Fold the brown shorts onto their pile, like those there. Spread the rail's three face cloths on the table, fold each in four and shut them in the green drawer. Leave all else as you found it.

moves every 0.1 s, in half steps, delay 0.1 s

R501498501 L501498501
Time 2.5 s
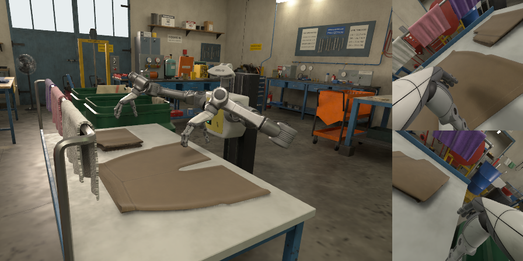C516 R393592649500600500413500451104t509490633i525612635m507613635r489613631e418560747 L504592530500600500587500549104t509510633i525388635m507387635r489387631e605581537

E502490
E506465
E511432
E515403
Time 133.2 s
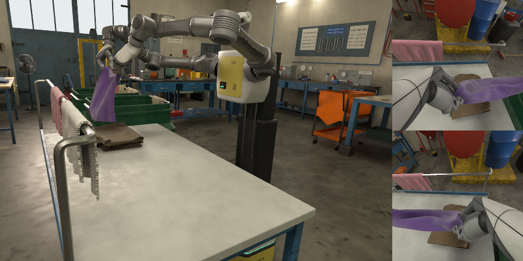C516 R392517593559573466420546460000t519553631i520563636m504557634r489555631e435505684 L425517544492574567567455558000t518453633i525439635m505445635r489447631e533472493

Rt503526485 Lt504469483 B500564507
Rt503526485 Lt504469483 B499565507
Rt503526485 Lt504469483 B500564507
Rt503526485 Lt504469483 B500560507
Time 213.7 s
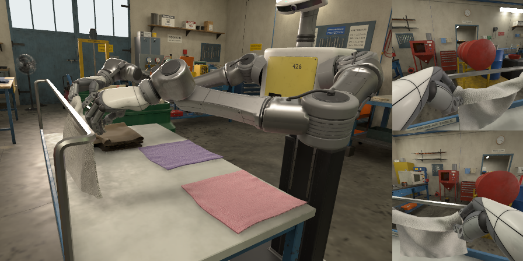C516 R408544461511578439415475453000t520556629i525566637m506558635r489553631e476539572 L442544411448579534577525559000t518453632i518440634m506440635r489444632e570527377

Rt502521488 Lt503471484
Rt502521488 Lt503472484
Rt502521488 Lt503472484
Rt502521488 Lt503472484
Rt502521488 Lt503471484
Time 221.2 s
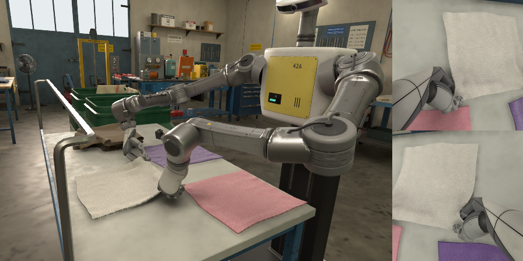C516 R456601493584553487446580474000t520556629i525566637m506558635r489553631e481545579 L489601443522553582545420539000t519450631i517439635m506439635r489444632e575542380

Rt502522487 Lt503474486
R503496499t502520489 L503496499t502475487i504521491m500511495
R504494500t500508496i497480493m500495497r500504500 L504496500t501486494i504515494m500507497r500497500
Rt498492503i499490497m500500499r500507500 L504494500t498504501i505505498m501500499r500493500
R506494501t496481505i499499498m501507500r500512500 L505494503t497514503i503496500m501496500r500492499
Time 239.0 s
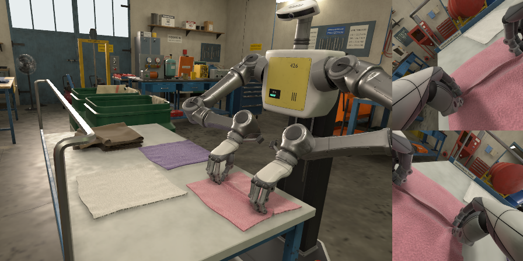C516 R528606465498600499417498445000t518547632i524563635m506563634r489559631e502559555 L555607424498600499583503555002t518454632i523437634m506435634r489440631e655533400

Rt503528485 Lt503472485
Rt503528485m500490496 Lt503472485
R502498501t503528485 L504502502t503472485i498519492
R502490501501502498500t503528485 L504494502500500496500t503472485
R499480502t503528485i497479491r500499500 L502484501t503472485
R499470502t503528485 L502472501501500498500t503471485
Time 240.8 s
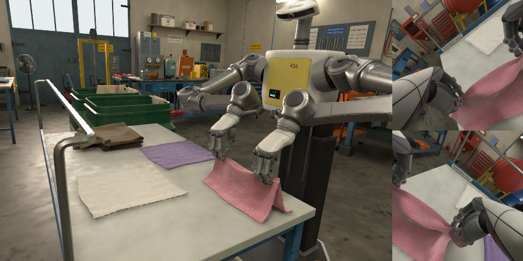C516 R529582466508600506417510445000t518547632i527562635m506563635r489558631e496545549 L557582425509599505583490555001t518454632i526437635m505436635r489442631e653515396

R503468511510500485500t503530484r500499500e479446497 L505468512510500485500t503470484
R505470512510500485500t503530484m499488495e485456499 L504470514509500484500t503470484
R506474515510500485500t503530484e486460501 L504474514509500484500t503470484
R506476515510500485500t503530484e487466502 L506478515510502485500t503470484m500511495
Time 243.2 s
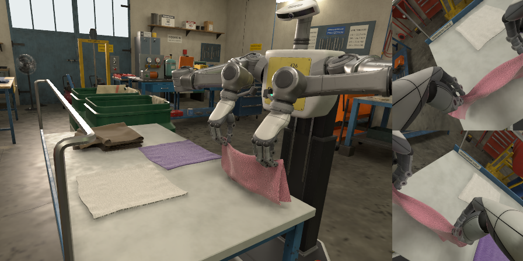C516 R533571472531593521422538449000t518547632i518563635m505560635r489556631e488523550 L560571431532592521577461551000t518453633i530439635m507436635r489443631e645503395

Rt504531483 Lt504469483i492520491
Rt504531483 Lt504469483
Rt504531483 Lt504469483
Rt504531483 Lt504469483i494522491
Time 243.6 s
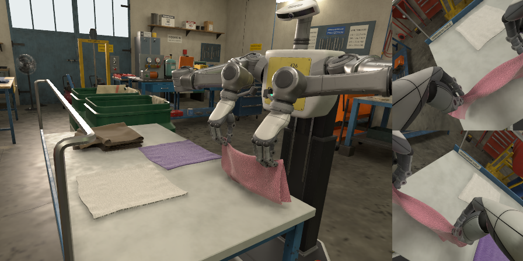C516 R533571472531593521422538449000t518547632i518563635m505560635r489556631e488523550 L560571431532592521577461551000t518453633i526437636m507437635r489444631e645503395

Rt504531483 Lt504469483
Rt504531483 Lt504469483i497523490
Rt504531483 Lt504468483
Rt504531483 Lt504468483
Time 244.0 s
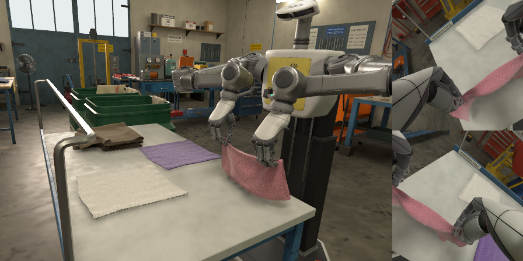C516 R533571472531593521422538449000t518547632i518563635m505560635r489556631e488523550 L560571431532592521577461551000t518453633i519436636m506439635r489444631e645503395

Rt504531483 Lt504468483
Rt504531483 Lt504468483
Rt504531483 Lt504468483
Rt504531483 Lt504468483
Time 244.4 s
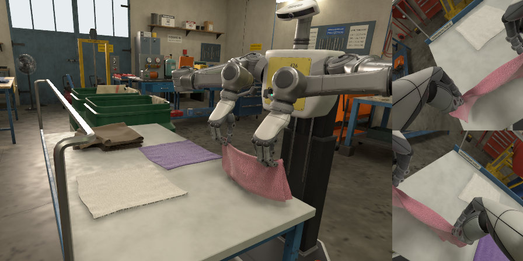C516 R533571472531593521422538449000t518547632i518563635m505560635r489556631e488523550 L560571431532592521577461551000t518453633i519436636m506438635r489444631e645503395

Rt504531483 Lt504468483
Rt504531483 Lt504468483
Rt504531483 Lt504468483
Rt504531483 Lt504468483
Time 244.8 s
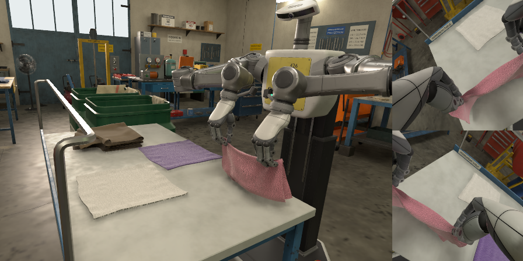C516 R533571472531593521422538449000t518547632i518563635m505560635r489556631e488523550 L560571431532592521577461551000t518453633i519436636m506438635r489444631e645503395

Rt504531483 Lt504468483
Rt504531483 Lt504468483
Rt504531483 Lt504468483
Rt504531483 Lt504468483
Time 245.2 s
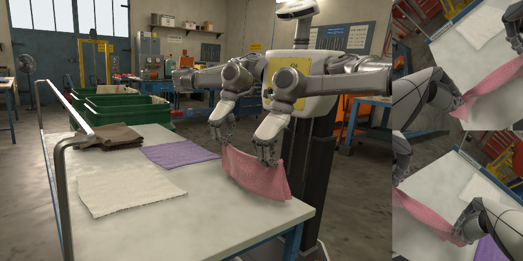C516 R533571472531593521422538449000t518547632i518563635m505560635r489556631e488523550 L560571431532592521577461551000t518453633i519436636m506438635r489444631e645503395

Rt504531483 Lt504468483
Rt504531483 Lt504468483
Rt504531483 Lt504468483
Rt504531483 Lt504468483
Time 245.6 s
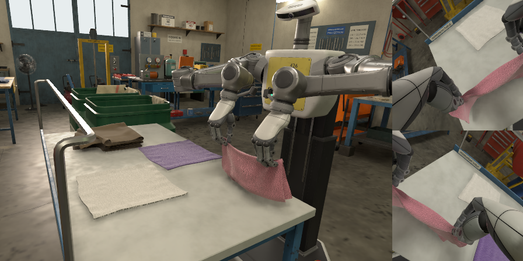C516 R533571472531593521422538449000t518547632i518563635m505560635r489556631e488523550 L560571431532592521577461551000t518453633i519436636m506438635r489444631e645503395

Rt504531483 Lt504468483
Rt504531483 Lt504468483
R503500506t504531483 L502498508t504468483
R506502515501500498500t504531483 L506500515t504468483
R508504523502498496500t504531483 L509504521498498499500t504468483
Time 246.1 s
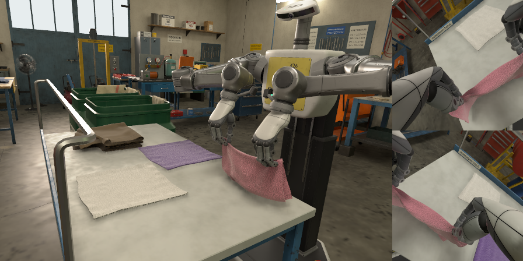C516 R533571472531593521423538449000t518547632i518563635m505560635r489556631e488524550 L560571431532592521577461551000t518453633i519436636m506438635r489444631e645503395

R509504525t504531483 L510506524499498497500t504468483
R509508525502500496500t504531483 L509508525502500496500t504468483
R507510524503500495500t504531483 L507508524502500496500t504468483
R505510521503500495500t504531483 L506510522503500495500t504468483
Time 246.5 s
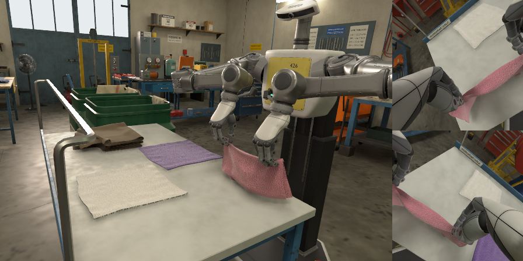C516 R535573477534592522424540449000t518547632i518563635m505560635r489556631e487525552 L562573436534592522576460551000t518453633i519436636m506438635r489444631e644505395

R505512516505500496500t504531483 L505510516503500495500t504468483
R501514510506500494500t504531483 L500514509503500495500t504468483
R496518503504500493500t504531483 L496516503504500493500t504468483
R488520496504500493500t504531483 L490520497504500493500t504468483
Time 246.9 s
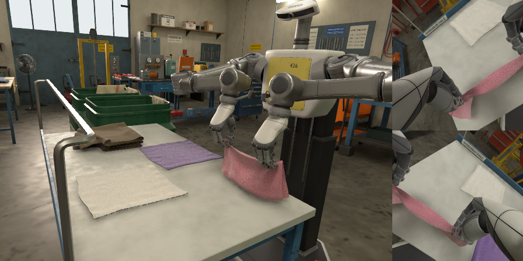C516 R535576479538589525426546451000t518547632i518563635m505560635r489556631e487528555 L563577438538589525574455550000t518453633i519436636m506438635r489444631e641507395

R481522492504500493500t504531483 L481522492504500493500t504468483
R477524488504500493500t504531483 L477524488504500493500t504468483
R474526486504500493500t504531483 L472524485504500493500t504468483e468512501
R470528484504500493500t504531483 L470524484504500493500t504468483e465510502
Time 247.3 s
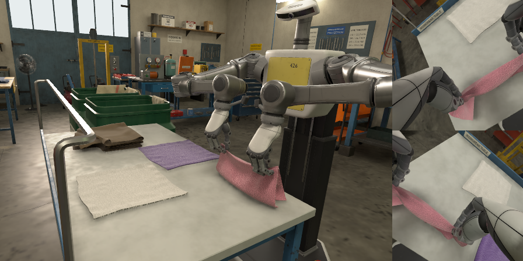C516 R531581476543586528429551452000t518547632i518563635m505560635r489556631e488531555 L558582435543586527572449548000t518453633i519436636m506439635r489444631e635510395

R468526483504500493500t504531483 L470524484504500493500t504468482
R470524484504500493500t504531483 L470524484504500493500t504468482
R472524485504500493500t504531483 L471524482504500493500t504468482
R472522485504500493500t504531483 L471522482504500493500t504468482
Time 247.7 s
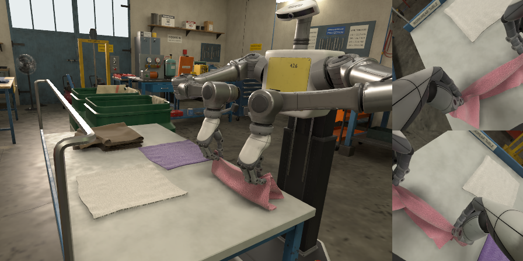C516 R525587473547582532432557454000t518547632i518563635m505560635r489556631e489532554 L552587431548582531569443546000t518454633i519436636m506439635r489444631e628513396

R472522485504500493500t504531483 L473520483506498494500t504468482
R470522484504502493500t504531483 L471520482503498495500t504468482
R470520484503502495500t504531483 L471520482503500495500t504468482
R470520484503500495500t504531483 L471518482504500493500t504468482
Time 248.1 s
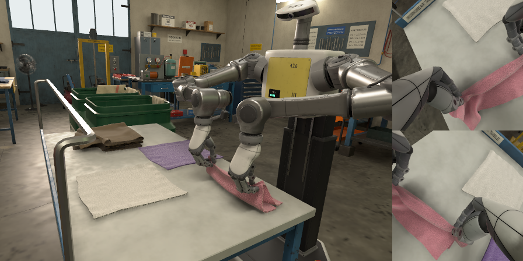C516 R518592469552578534435562457000t518547632i518563635m505560635r489556631e490534551 L546592427551579534566439544000t518454633i519436636m506439635r489444631e621517397

R472520485503500495500t504531483 L473518483504500493500t504468482
R472518485505500496500t504531483 L473518483503500495500t504468482m500510495
R473516483503500495500t504531483 L475518484503500495500t504468482
R475516484503500495500t504531483 L475516484502500496500t504468482
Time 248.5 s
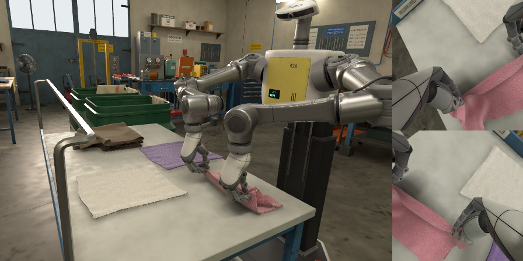C516 R512596465555575537438567459000t518547632i518563635m505560635r489556631e493535547 L540596423555575536562434542000t518454633i519436636m506439635r489444631e614520399

R475516487502500496500t504531483 L476514485502500496500t504468482
R477514488502500496500t504531483 L476514485502500496500t504468482
R476512489502500496500t504531483 L477512488502500496500t504468482
R479512489t504531483 L479512489500500496500t504468482
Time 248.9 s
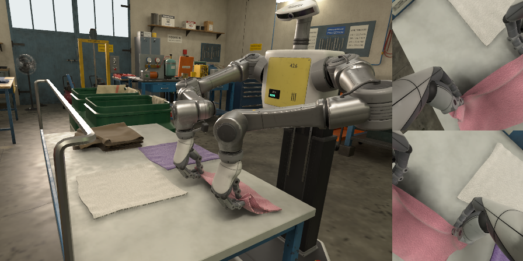C516 R508599462558572538440569460000t518547632i518563635m505560635r489556631e495535544 L535599420557573538561431540000t518454633i519436636m506439635r489444631e610522401

R479512489501500498500t504531483 L481510490t504468482
R482510490501500498500t504531483 L482508490501500498500t504467482
R483508493501500498500t504531483 L484508491501500498500t504467482
R487506495501500498500t504531483 L486508492501500498500t504467482
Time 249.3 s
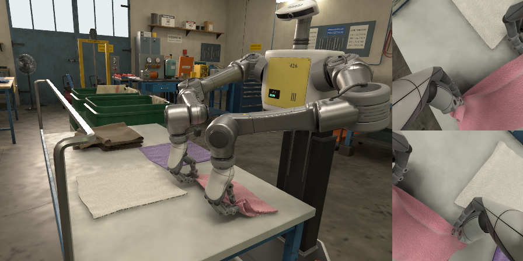C516 R503602459559570539442571461000t518547632i518563635m505560635r489556631e498535538 L531602417559571539559429539000t518454633i519436636m506439635r489444631e603524404

R489506494501500498500t504531483 L488506493501500498500t504467482
R490504497t504531483 L491502495t504467482
R496500500t504531483 L496500500498500499500t504467482
Rt504531483 Lt504467482
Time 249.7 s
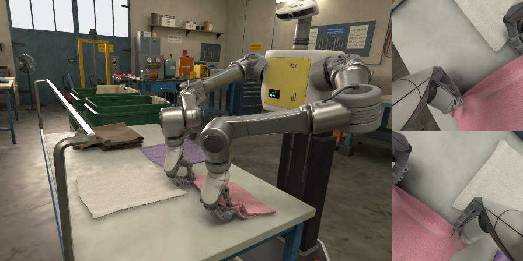C516 R501603458560569540442572462000t518547632i518563635m505560635r489556631e500535536 L529603416560570540558428539000t518454633i519436636m506439635r489444631e601525405

Rt504531483 Lt504467482
Rt504531483 Lt504467482
Rt504531483 Lt504467482
Rt503530484 Lt504468483
R503496504t502522490i504481493m500494497r500502500 L503496504t502476488i503520492m500507496r500499500
R504494505t500505498i505490497m501499499r500505500 L504494505t500493497i504511497m501503499r500496500
